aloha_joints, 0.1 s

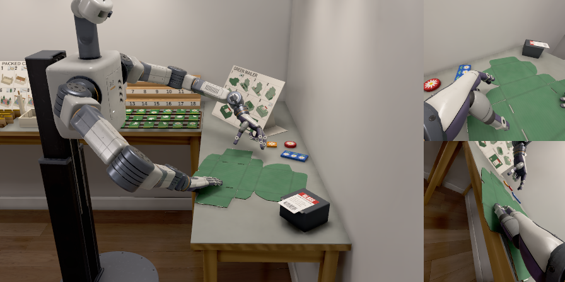R joints 69 43 -119 114 -11 -29 74, 438 -56 763, 26 13 -96, 50 83 25, 30, tips 56 104 74, 24 144 96, 4 153 102, -18 145 98, -40 123 85. L joints 57 55 -72 80 114 -38 -1, 611 232 876, -16 -61 -78, -97 24 1, 96, tips 15 12 123, 24 -106 124, 7 -107 126, -10 -40 66, -21 -39 59. Torso joints 700. Base. Camera 619 -1363 1594, -10 91 -40, 99 10 0
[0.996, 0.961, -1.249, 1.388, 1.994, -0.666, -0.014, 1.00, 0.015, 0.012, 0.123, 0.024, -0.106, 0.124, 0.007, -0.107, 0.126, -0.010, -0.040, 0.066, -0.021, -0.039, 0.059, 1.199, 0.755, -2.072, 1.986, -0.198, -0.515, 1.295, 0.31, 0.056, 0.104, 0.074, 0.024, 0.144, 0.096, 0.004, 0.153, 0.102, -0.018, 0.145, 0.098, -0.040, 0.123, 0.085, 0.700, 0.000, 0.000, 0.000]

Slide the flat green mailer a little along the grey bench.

[0.951, 0.913, -1.183, 1.285, 2.119, -0.678, -0.015, 1.00, 0.015, 0.012, 0.123, 0.023, -0.106, 0.124, 0.006, -0.107, 0.125, -0.010, -0.040, 0.067, -0.021, -0.039, 0.059, 1.231, 0.727, -2.117, 1.978, -0.140, -0.523, 1.269, 0.16, 0.056, 0.104, 0.074, 0.030, 0.134, 0.106, 0.009, 0.142, 0.113, -0.018, 0.145, 0.098, -0.040, 0.123, 0.086, 0.699, 0.000, 0.000, 0.000]
